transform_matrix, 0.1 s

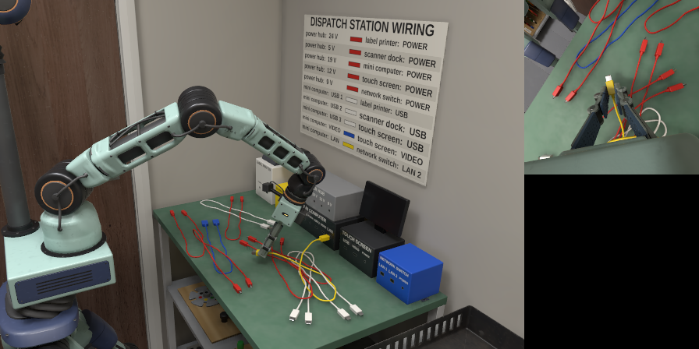R 527 -68 53, -31 28 -91, 68 73 -1, 15. Base. Camera -63 -1112 730, 45 82 -35, 88 -48 1
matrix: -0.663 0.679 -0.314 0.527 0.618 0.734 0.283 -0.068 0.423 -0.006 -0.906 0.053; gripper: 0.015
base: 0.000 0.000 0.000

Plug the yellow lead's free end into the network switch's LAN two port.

matrix: -0.534 0.805 -0.258 0.538 0.730 0.593 0.339 -0.090 0.426 -0.008 -0.905 0.093; gripper: 0.000
